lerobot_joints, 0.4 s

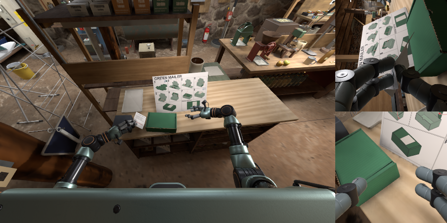R joints 12 14 86 65 -72 35, 577 -150 1007, 40 74 -54, 80 -57 -18, 58, tips 0 -38 145, 12 37 146, -12 37 147. L joints -15 29 96 116 -49 -95, 477 207 1025, 60 -79 -14, -9 11 -99, 0, tips 0 10 146, 12 -3 145, -12 -3 145. Torso joints 865. Base. Head 0 53. Camera 128 3 1618, 60 0 -80, 0 -100 0
{"right_j1.pos": 12.0, "right_j2.pos": 13.7, "right_j3.pos": 86.4, "right_j4.pos": 65.3, "right_j5.pos": -71.9, "right_j6.pos": 35.1, "right_grip.pos": 46, "right_thumb_x.pos": 0.0, "right_thumb_y.pos": -38.1, "right_thumb_z.pos": 145.4, "right_index_x.pos": 11.5, "right_index_y.pos": 36.8, "right_index_z.pos": 146.3, "right_middle_x.pos": -11.5, "right_middle_y.pos": 37.1, "right_middle_z.pos": 146.6, "left_j1.pos": -14.7, "left_j2.pos": 28.8, "left_j3.pos": 96.2, "left_j4.pos": 115.6, "left_j5.pos": -49.2, "left_j6.pos": -95.3, "left_grip.pos": 0, "left_thumb_x.pos": 0.0, "left_thumb_y.pos": 9.7, "left_thumb_z.pos": 146.5, "left_index_x.pos": 11.5, "left_index_y.pos": -3.5, "left_index_z.pos": 145.2, "left_middle_x.pos": -11.5, "left_middle_y.pos": -2.7, "left_middle_z.pos": 144.9, "t1.pos": 865.3, "forward.pos": 0.0, "left.pos": 0.0, "turn_left.pos": 0.0, "pan.pos": 0.0, "tilt.pos": 53.1}

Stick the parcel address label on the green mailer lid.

{"right_j1.pos": 12.0, "right_j2.pos": 13.7, "right_j3.pos": 86.3, "right_j4.pos": 65.4, "right_j5.pos": -71.9, "right_j6.pos": 35.1, "right_grip.pos": 46, "right_thumb_x.pos": 0.0, "right_thumb_y.pos": -37.8, "right_thumb_z.pos": 145.4, "right_index_x.pos": 11.5, "right_index_y.pos": 37.5, "right_index_z.pos": 146.4, "right_middle_x.pos": -11.5, "right_middle_y.pos": 37.6, "right_middle_z.pos": 146.3, "left_j1.pos": -14.7, "left_j2.pos": 28.8, "left_j3.pos": 96.2, "left_j4.pos": 115.5, "left_j5.pos": -49.2, "left_j6.pos": -95.2, "left_grip.pos": 0, "left_thumb_x.pos": 0.0, "left_thumb_y.pos": 3.5, "left_thumb_z.pos": 144.1, "left_index_x.pos": 11.5, "left_index_y.pos": 1.4, "left_index_z.pos": 143.2, "left_middle_x.pos": -11.5, "left_middle_y.pos": 0.4, "left_middle_z.pos": 143.8, "t1.pos": 865.4, "forward.pos": -0.3, "left.pos": -0.7, "turn_left.pos": 0.0, "pan.pos": -0.1, "tilt.pos": 53.1}
